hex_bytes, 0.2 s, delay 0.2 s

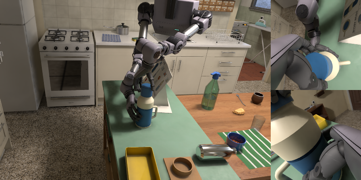R 103 683 1030, 80 43 -42, -47 0 -88, 86, tips 15 -1 125, 25 101 125, 5 99 126, -15 98 123, -38 93 107. L 106 525 1029, 30 91 -27, 66 -40 -63, 67, tips 15 -6 124, 24 -87 125, 5 -89 125, -14 -82 122, -35 -81 110. Base. Camera 1582, 4 46 89, 100 -8 0

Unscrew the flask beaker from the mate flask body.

8008008008008008004278008008008017F48018008008008008008008008008007EF8087F5809A1333D76080B7A17E97FF82E7F3800811800800800800800800800800800800
